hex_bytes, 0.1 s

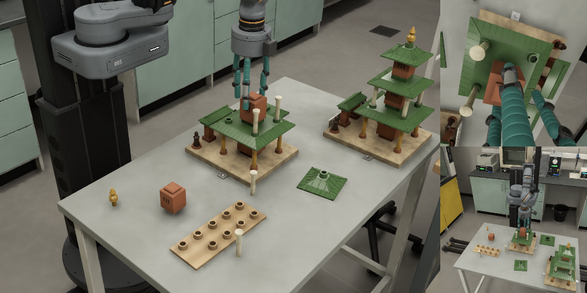R 79 667 1206, 0 100 -1, -95 -1 -30, 61. Camera 856, 0 57 82, 100 0 0

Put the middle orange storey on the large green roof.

8027FE7E9800800800955
